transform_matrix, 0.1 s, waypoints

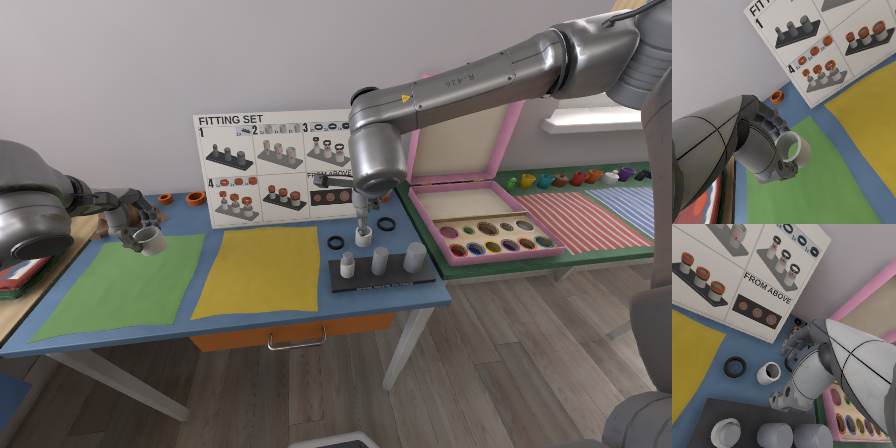R 560 -131 870, 1 -1 -100, 96 -29 1, 63, tips 12 11 134, 26 90 135, 7 90 136, -11 44 71. L 560 337 877, 0 0 -100, -100 0 0, 41, tips 14 -21 134, 26 -79 135, 7 -77 135, -11 -47 60. Base. Head -8 42. Camera 137 -10 1245, 73 -10 -67, -14 -99 0
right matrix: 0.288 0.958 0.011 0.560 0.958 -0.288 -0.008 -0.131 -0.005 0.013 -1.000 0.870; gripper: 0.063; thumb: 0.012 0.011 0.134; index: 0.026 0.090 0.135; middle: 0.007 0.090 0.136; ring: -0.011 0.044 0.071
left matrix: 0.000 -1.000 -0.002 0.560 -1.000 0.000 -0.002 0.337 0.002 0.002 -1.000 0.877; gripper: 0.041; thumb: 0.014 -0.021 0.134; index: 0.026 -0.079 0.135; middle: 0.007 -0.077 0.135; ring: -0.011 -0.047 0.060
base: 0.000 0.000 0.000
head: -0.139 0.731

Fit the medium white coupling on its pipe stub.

right matrix: 0.085 0.996 0.000 0.579 0.996 -0.085 -0.003 -0.144 -0.003 0.000 -1.000 0.865; middle: 0.007 0.091 0.136
left matrix: 0.000 -1.000 -0.001 0.560 -1.000 0.000 -0.001 0.336 0.001 0.001 -1.000 0.877; gripper: 0.027; thumb: 0.012 -0.043 0.129; index: 0.023 -0.066 0.132; middle: 0.008 -0.070 0.133
base: -0.001 0.000 0.000
head: -0.136 0.730
